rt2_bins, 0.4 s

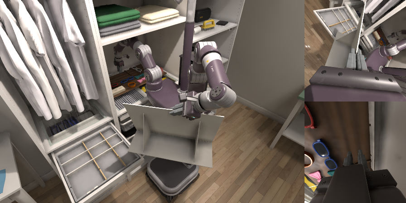R 55 -710 141, 0 -15 -99, 0 -99 15, 20. L 327 282 462, 23 -72 -65, -70 -59 40, 7. Base. Camera 725 662 959, -47 -62 -63, -78 63 -4

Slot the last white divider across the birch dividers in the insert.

0 128 128 128 128 128 128 201 128 129 128 128 128 128 255 125 109 128
